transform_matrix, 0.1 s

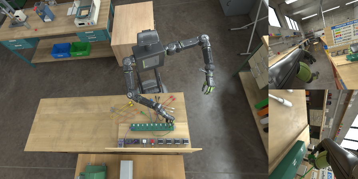R 687 8 86, 79 -17 -58, 22 97 2, 4, tips 16 33 124, 16 58 126, 6 45 62, -10 43 56, -22 42 50. L 501 383 227, 43 -45 -78, -88 0 -48, 34, tips 15 -22 124, 24 -71 125, 6 -71 125, -10 -40 66, -21 -39 59. Base. Camera 929 -197 1492, -46 -2 -89, 24 96 -15
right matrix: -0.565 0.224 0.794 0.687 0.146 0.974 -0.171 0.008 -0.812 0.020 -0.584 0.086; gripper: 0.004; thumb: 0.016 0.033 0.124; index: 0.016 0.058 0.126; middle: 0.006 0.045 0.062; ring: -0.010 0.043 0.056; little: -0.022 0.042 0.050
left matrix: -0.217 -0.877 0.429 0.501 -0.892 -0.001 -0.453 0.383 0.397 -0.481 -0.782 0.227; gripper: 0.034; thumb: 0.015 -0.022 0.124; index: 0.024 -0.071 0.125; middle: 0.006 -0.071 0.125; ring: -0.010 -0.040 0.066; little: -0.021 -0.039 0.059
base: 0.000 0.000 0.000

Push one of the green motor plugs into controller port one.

right matrix: -0.558 0.224 0.799 0.687 0.166 0.974 -0.156 0.008 -0.813 0.046 -0.581 0.079; gripper: 0.000; thumb: 0.017 0.046 0.120; index: 0.018 0.044 0.121; middle: 0.006 0.045 0.063; ring: -0.010 0.043 0.057
left matrix: -0.217 -0.877 0.429 0.501 -0.892 0.000 -0.451 0.382 0.396 -0.481 -0.783 0.227; index: 0.024 -0.070 0.125
